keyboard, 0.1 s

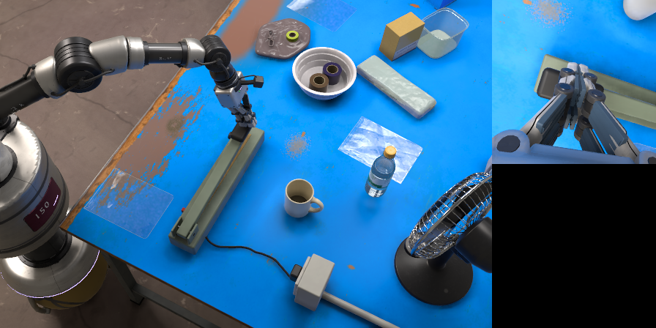R -8 1209 894, 32 94 -12, -35 0 -93, 0. Camera 1376, -1 85 53, 100 1 0

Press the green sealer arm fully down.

> a2 r19 s4
